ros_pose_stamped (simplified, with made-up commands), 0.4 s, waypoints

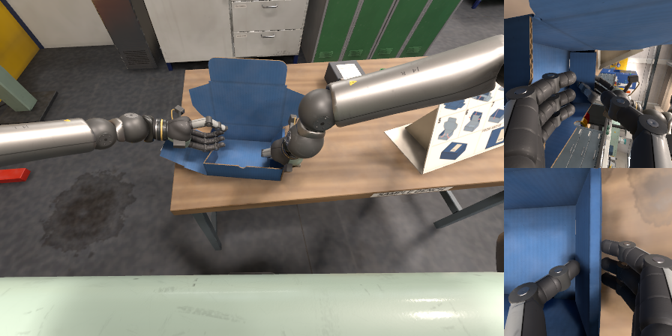R 518 -88 45, 44 11 -89, -2 -99 -13, 23, tips 0 -18 141, 23 23 145, 0 23 145, -23 23 144. L 559 90 110, 15 -95 -28, -5 -29 96, 30, tips 0 25 145, 23 -23 147, 0 -23 146, -23 -23 146. Base. Head -1 58. Camera 122 0 611, 53 -1 -85, -1 -100 0
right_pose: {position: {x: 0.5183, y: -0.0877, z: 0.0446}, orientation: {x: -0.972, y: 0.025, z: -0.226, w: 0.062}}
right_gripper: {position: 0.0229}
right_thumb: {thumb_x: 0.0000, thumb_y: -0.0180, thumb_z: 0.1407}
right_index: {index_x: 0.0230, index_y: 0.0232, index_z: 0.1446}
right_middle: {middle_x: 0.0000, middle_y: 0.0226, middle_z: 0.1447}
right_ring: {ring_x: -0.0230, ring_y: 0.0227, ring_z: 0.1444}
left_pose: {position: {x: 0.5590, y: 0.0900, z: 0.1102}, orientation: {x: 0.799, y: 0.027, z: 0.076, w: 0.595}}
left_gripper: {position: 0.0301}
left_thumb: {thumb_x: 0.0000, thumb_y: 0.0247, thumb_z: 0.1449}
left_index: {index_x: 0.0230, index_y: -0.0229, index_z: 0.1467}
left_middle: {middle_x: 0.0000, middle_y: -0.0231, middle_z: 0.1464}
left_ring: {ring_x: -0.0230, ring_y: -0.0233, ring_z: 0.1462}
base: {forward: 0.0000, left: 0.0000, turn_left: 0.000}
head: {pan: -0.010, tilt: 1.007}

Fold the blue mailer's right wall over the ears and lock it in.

right_pose: {position: {x: 0.5192, y: -0.0933, z: 0.0342}, orientation: {x: -0.969, y: 0.033, z: -0.243, w: 0.019}}
right_gripper: {position: 0.0000}
right_thumb: {thumb_x: 0.0000, thumb_y: -0.0057, thumb_z: 0.1391}
right_index: {index_x: 0.0230, index_y: 0.0107, index_z: 0.1428}
right_middle: {middle_x: 0.0000, middle_y: 0.0098, middle_z: 0.1430}
right_ring: {ring_x: -0.0230, ring_y: 0.0118, ring_z: 0.1436}
left_pose: {position: {x: 0.5569, y: 0.0919, z: 0.1001}, orientation: {x: 0.799, y: 0.032, z: 0.070, w: 0.597}}
left_gripper: {position: 0.0302}
left_thumb: {thumb_x: 0.0000, thumb_y: 0.0254, thumb_z: 0.1447}
left_index: {index_x: 0.0230, index_y: -0.0291, index_z: 0.1473}
left_middle: {middle_x: 0.0000, middle_y: -0.0234, middle_z: 0.1464}
left_ring: {ring_x: -0.0230, ring_y: -0.0356, ring_z: 0.1470}
base: {forward: -0.0001, left: 0.0000, turn_left: 0.000}
